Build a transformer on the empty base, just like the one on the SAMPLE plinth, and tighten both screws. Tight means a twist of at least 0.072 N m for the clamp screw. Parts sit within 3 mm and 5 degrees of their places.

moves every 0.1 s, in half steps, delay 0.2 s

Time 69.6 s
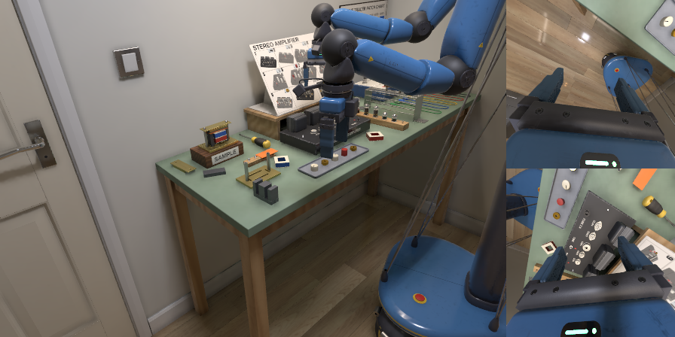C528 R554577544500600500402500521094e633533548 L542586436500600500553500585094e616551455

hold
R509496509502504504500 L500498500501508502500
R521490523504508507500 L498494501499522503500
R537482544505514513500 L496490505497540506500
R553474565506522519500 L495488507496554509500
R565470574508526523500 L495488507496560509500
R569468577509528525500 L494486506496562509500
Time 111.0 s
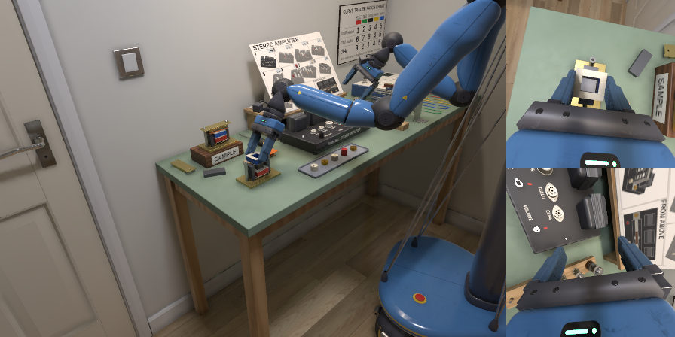C528 R597597594449583524448448567094e686594552 L492615488454579459437504577053e590581479

L504502500
hold
L503500501
hold
L502500499502500499500
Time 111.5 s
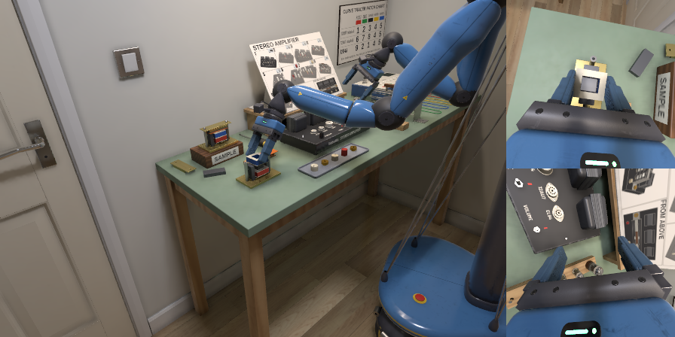C528 R597597594449583524448448567094e686594552 L492615488454578458437504577053e590582479

L503500496506500499500
L501502497508500498500
L500502500508500498500
L500502500506500499500
L500506500504500498500
L500508500
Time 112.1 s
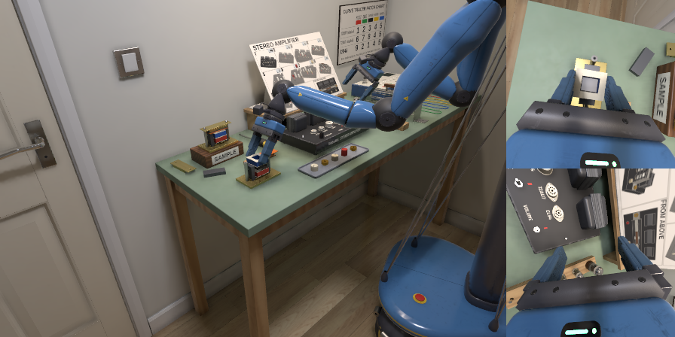C528 R597597594449583524448448567094e686594552 L492616488455581463437501577053e590582477

L500508500
L500508500
L500508500
L500508500
L502508499
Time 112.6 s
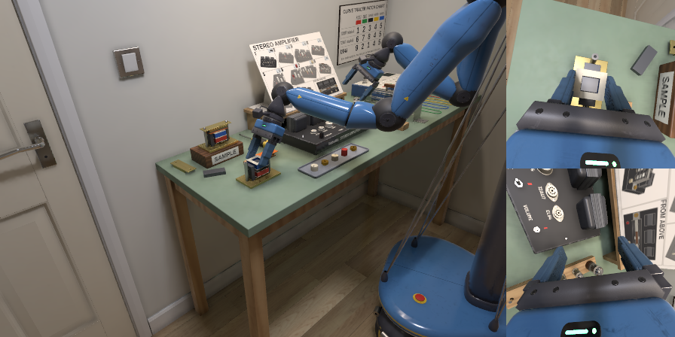C528 R597597594449583524448448567094e686594552 L492619488456582463437500577053e590582477

L502506499
hold
hold
L500502500500500500515
hold
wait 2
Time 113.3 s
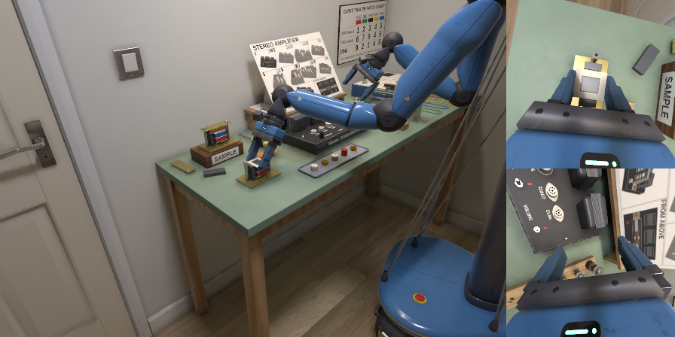C528 R597597594449582524448448567094e686594552 L492620488456582464437500577053e591582477

hold
L500498500
hold
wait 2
L500486500
L499472503
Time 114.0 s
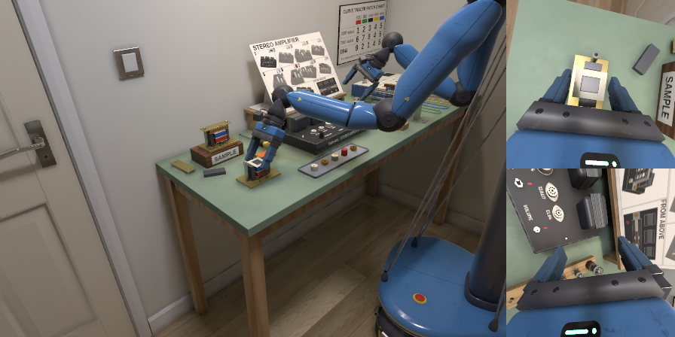C528 R597597594449583524448448567094e686594552 L492620488456582464437500577068e591582477

L500454513
L502442529500500500497
L504450562
L506470590500500500497
L507498601
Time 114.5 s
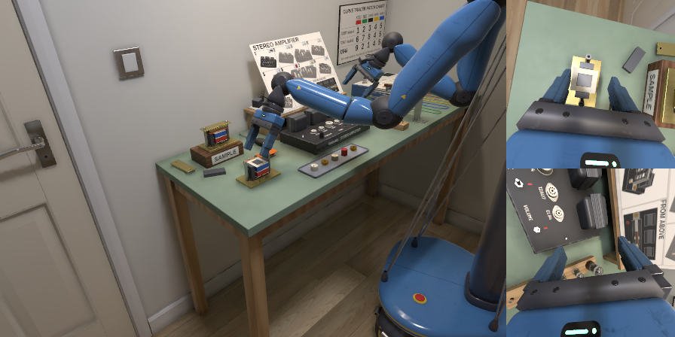C528 R597597594449582524448448567094e686594552 L492609495456582464437500577068e588580481

L505522597
L504534580
L505538559
L503536535
L502530517
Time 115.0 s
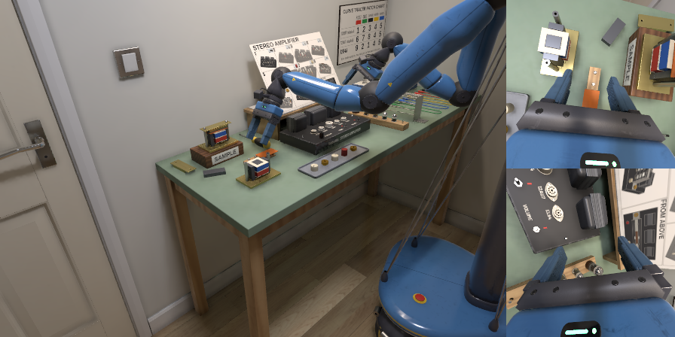C528 R597597594449583524448448567094e686594552 L494614519456582463436500577065e584572494

L501520506
L500514500
L500512500
L500510500
hold
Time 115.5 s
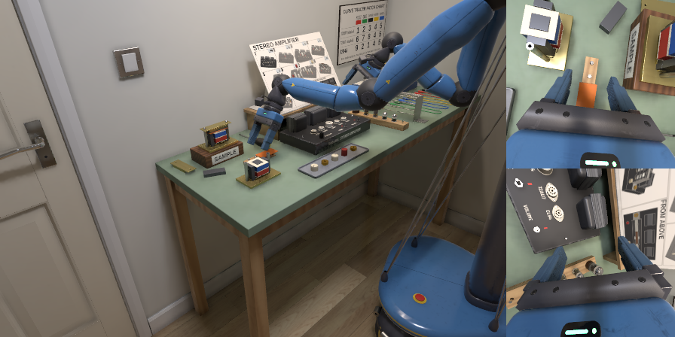C528 R597597594449583524448448567094e686594552 L494620521456582464437500577065e584572495

hold
hold
L500510500
L500522500
L500530500
L502534499
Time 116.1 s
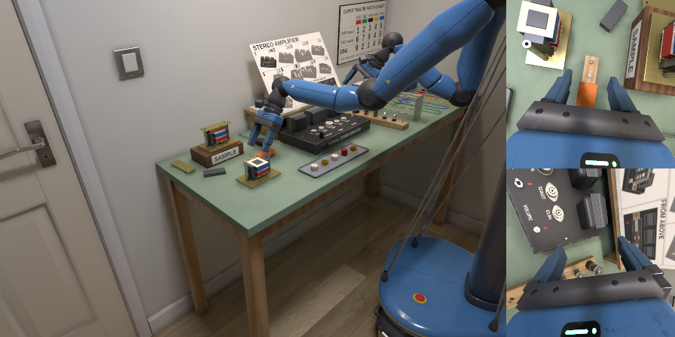C528 R597597594449583524448448567094e686594552 L494622521456582464437500577065e584572495

L500526500
L500516500
L500508500
hold
hold
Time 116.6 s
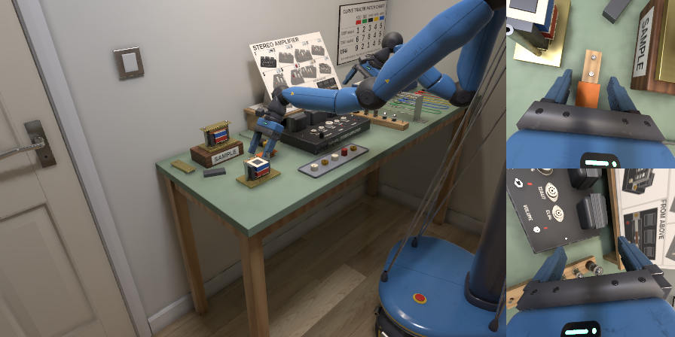C528 R597597594449583524448448567094e686594552 L494629521456582464437500577065e583571495

L502498499500500500497
hold
hold
L500500500500500500497
hold
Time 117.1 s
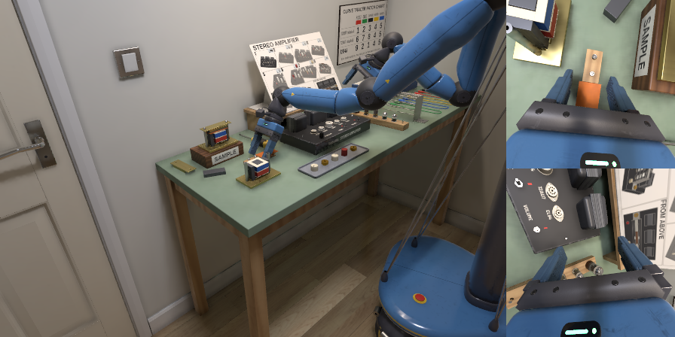C528 R597597594449583524448448567094e686594552 L494629521456582464437500577062e584571495

L500500500500500500497
hold
L500498500500500500497
hold
L500498500500500500497
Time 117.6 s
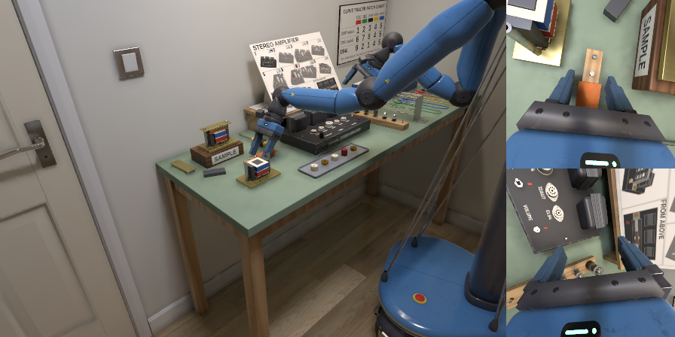C528 R597597594449583524448448567094e686594552 L494630521456582464437500577054e583571495

hold
L500500500500500500497
hold
L500500500500500500497
hold
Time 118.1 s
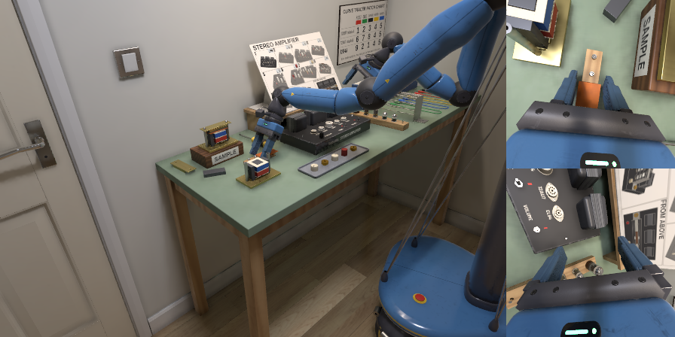C528 R597597594449583524448448567094e686594552 L494630521456582464437500577048e583571495

L500500500500500500497
hold
L502498499500500500497
hold
L500500500500500500497
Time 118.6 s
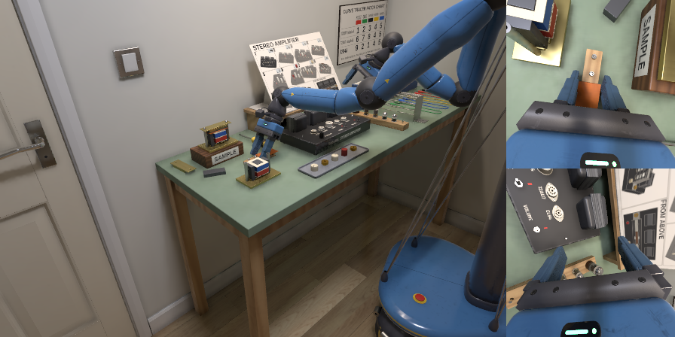C528 R597597594449583524448448567094e686594552 L494629521456582464437500577040e583571495

hold
hold
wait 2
L502486499
L502472499
L500458500
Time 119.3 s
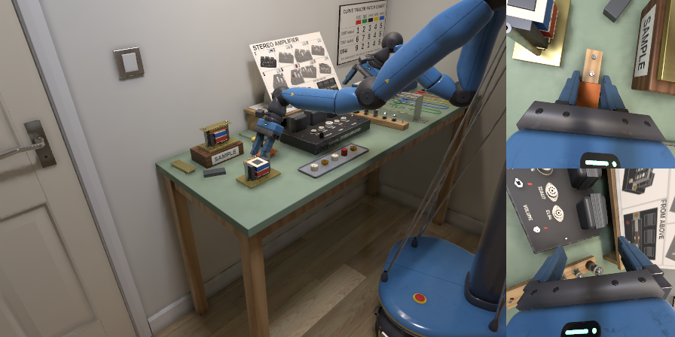C528 R597597594449583524448448567094e686594552 L494630521456582464437500577040e583571495

L499446494
L495442473
L489448449
L481462424
L477474408
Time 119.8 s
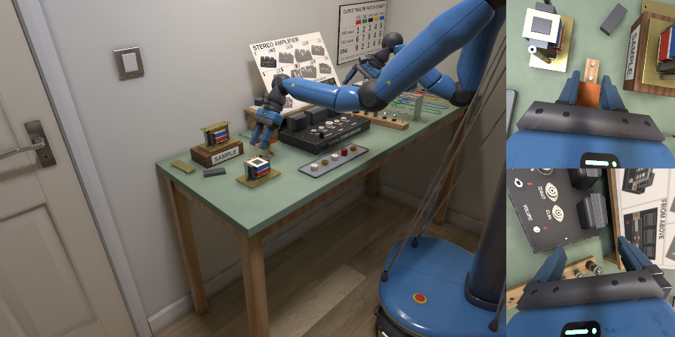C528 R597597594449583524448448567094e686594552 L493617519456582464437500578040e584573493

L477480403
L479482407
L481484415
L483486427
L489498451
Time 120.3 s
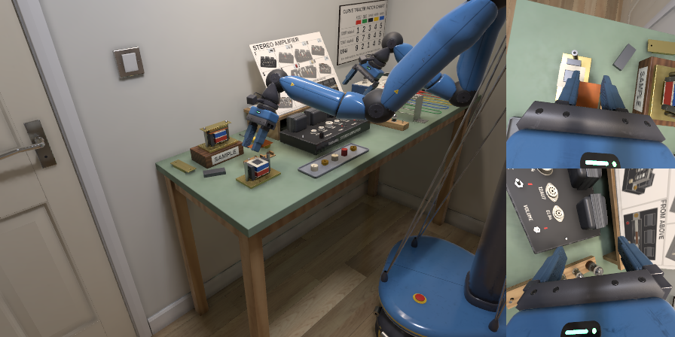C528 R597597594449583524448448567094e686594552 L487609492456582464437500578040e584578480

L495508471
L497510486
L498510496
L500510500
L501510502
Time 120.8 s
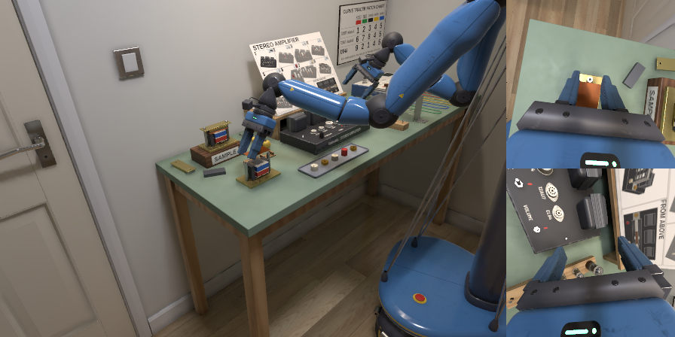C528 R597597594449583524448448567094e686594552 L485610482456582464437500577040e584579476

L501508502
L500506500
hold
L500502500
hold
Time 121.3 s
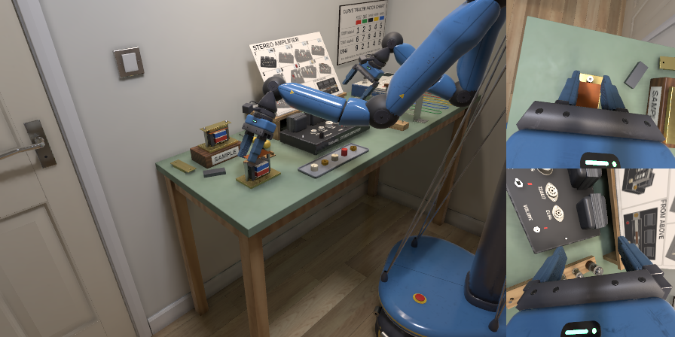C528 R597597594449583524448448567094e686594552 L485613482456582464437500577040e585579476

hold
hold
L502504499
L502508499
L500512500500498500500
L500516500
